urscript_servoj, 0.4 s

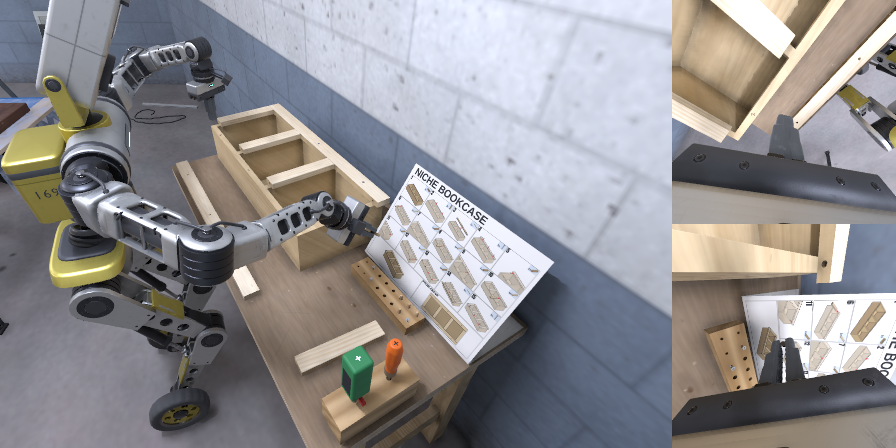R joints 90 55 -104 89 56 -37 -54, 629 -300 143, 73 8 -68, 64 28 72, 6. L joints 96 74 -75 124 104 -106 -3, 330 299 253, -1 0 -100, -82 -57 1, 0. Torso joints 350. Base. Camera 267 -936 810, 29 69 -66, 93 -38 1
servoj([1.5657, 0.9679, -1.8224, 1.5593, 0.9718, -0.6400, -0.9428]) # right
rq_move(240) # right
servoj([1.6792, 1.3000, -1.3168, 2.1724, 1.8095, -1.8548, -0.0586]) # left
rq_move(255) # left
set_torso([0.350])
set_base([0.000, 0.000, 0.0000])

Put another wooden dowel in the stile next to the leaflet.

servoj([1.6300, 0.9319, -1.9233, 1.6537, 0.7434, -0.6167, -1.1999]) # right
rq_move(255) # right
servoj([1.6754, 1.3023, -1.3192, 2.1749, 1.8054, -1.8499, -0.0597]) # left
set_torso([0.352])
set_base([0.000, 0.000, 0.0001])
